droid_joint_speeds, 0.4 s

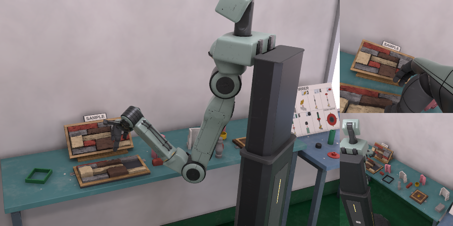R joints -27 9 126 -40 -102 57, 569 102 953, 27 6 -96, 67 -73 15, 62, tips 20 15 149, 30 96 150, 8 97 150, -14 48 80. Torso joints 619. Base. Camera -587 1273 1802, 54 -74 -39, -80 -59 2

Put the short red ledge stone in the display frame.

[0.27, -0.28, 0.37, -0.14, -0.08, 0.10, 0.46, 0.000, 0.000, 0.000, 0.000, 0.000, 0.000, 0.000, 0.000, 0.000, 0.000, 0.000, 0.000, 0.000, 0.000, 0.000, 0.000]
